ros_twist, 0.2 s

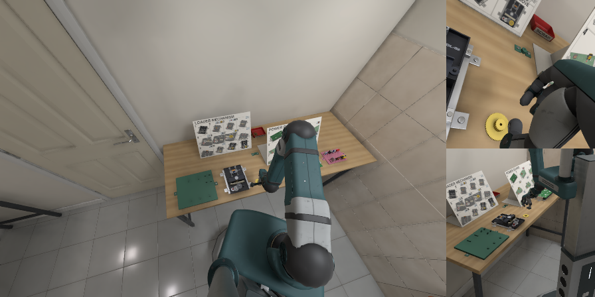R 449 103 58, 0 4 -100, 99 17 1, 13, tips 18 27 106, 18 67 108, 7 44 74. Base. Head 20 56. Camera 6 197 1004, 52 19 -83, 35 -94 0

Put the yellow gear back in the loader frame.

twist: {linear: {x: 0.032, y: -0.051, z: -0.097}, angular: {x: -0.13, y: -0.01, z: 0.03}}
gripper: {position: 0.013}
thumb: {thumb_x: 0.000, thumb_y: 0.000, thumb_z: 0.000}
index: {index_x: 0.000, index_y: 0.000, index_z: 0.000}
middle: {middle_x: 0.000, middle_y: 0.000, middle_z: 0.000}
cmd_vel: {linear: {x: 0.000, y: 0.000}, angular: {z: 0.00}}
head: {pan: 0.00, tilt: 0.00}
